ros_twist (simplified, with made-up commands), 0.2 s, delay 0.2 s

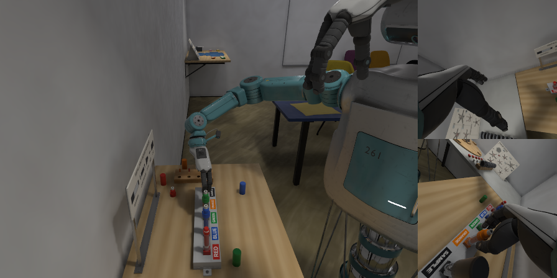R 441 -413 919, 0 1 -100, 38 93 1, 33, tips 15 23 125, 24 71 126, 7 71 126. L 471 27 1383, 0 0 -100, -100 0 0, 96, tips 15 12 123, 21 -106 124, 4 -106 125. Base. Camera 834 252 1465, -48 -77 -43, -85 53 -1

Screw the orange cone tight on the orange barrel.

right_twist: {linear: {x: -0.001, y: 0.001, z: 0.002}, angular: {x: -0.04, y: 0.01, z: -0.04}}
right_gripper: {position: 0.022}
right_thumb: {thumb_x: 0.000, thumb_y: 0.038, thumb_z: 0.000}
right_index: {index_x: 0.000, index_y: -0.030, index_z: 0.000}
right_middle: {middle_x: 0.000, middle_y: -0.033, middle_z: 0.000}
left_twist: {linear: {x: 0.000, y: 0.000, z: 0.000}, angular: {x: 0.00, y: 0.00, z: 0.00}}
left_gripper: {position: 0.096}
left_thumb: {thumb_x: 0.000, thumb_y: 0.000, thumb_z: 0.000}
left_index: {index_x: 0.000, index_y: 0.000, index_z: 0.000}
left_middle: {middle_x: 0.000, middle_y: 0.000, middle_z: 0.000}
cmd_vel: {linear: {x: 0.000, y: 0.000}, angular: {z: 0.00}}
